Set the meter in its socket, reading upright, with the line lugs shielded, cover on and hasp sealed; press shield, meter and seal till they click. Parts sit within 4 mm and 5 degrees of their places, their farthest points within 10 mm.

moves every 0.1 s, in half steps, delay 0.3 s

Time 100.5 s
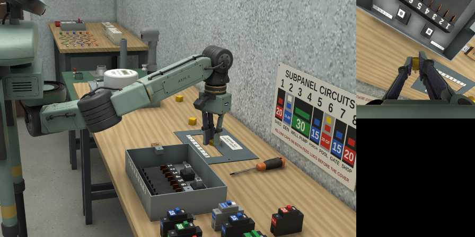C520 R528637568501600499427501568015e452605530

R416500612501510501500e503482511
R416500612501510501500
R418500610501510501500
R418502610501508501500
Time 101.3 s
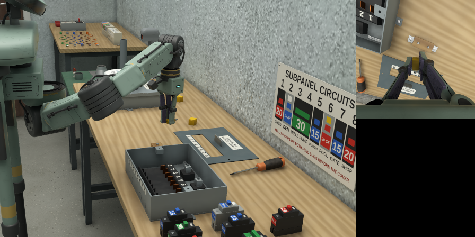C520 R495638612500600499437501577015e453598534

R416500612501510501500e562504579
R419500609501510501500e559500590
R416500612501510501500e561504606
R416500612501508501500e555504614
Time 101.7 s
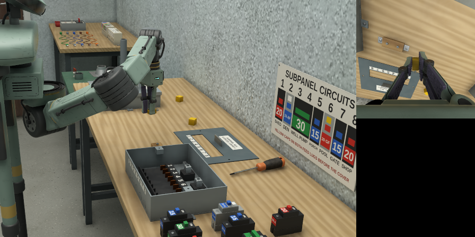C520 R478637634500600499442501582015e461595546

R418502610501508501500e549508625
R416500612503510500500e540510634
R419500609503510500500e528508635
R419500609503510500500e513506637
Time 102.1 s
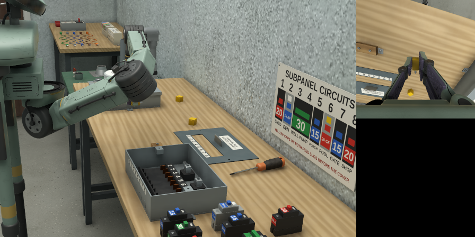C520 R461637657500600499448501585015e473595566

R419500609501510501500e502506640
R416500612501510501500
R418500610503510500500e477504637
R419500609503508500500e468512634
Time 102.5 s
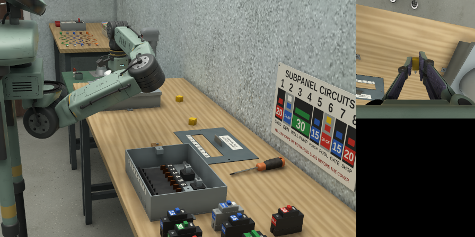C520 R444637679500600500454500589015e479595594

R418502610501508501500
R418502610500510500500
R421500608501510499500
R422500606504510499500e426494599
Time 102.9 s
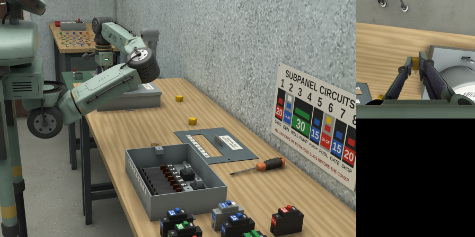C520 R427637701500600499460500591015e474596623

R434506592503508500500e432498580
R448514573503506500500
R468522548
R485530525503502500500
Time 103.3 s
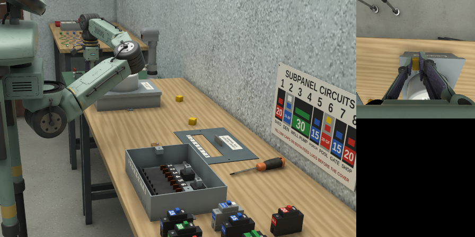C520 R410638722500600499466501594015e460595646

R497526511
R503514503
hold
hold
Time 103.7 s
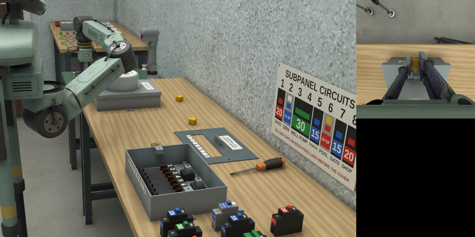C520 R404642731500600500469500595015e452597656

hold
R507500502
R515500504
R521502507
R522502509
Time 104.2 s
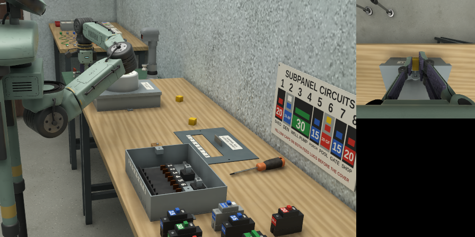C520 R404643731500600500469500595015e453598656

R525500509
R527500507
R524500507
R530500510e501496496
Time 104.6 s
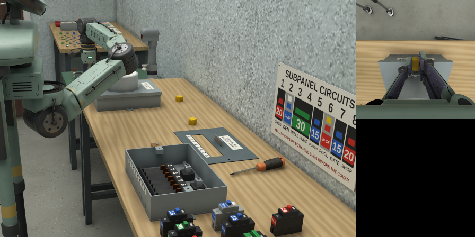C520 R408643732500600500468500595015e454599656

R530500510
hold
R521502507
R515502507
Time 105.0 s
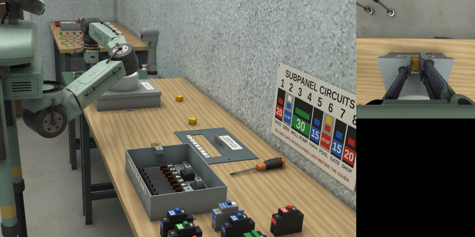C520 R410643733498600499468500595015e454600656

R510500504
R506500503
hold
R507500502
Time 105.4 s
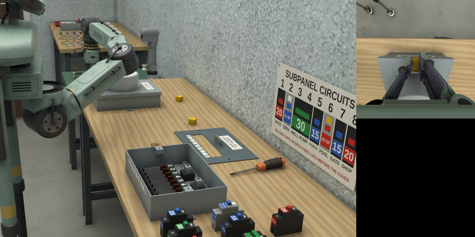C520 R410643733498600499468500595015e454599656

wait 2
R503500500
R500500500
R499500499
hold
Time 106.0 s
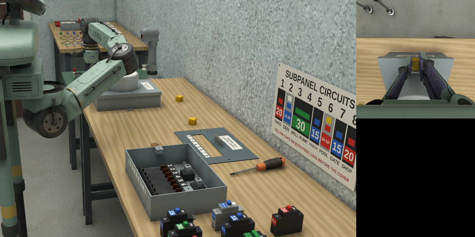C520 R410643733499600500468500595015e454599656

hold
R499500499500500500519
hold
hold
hold
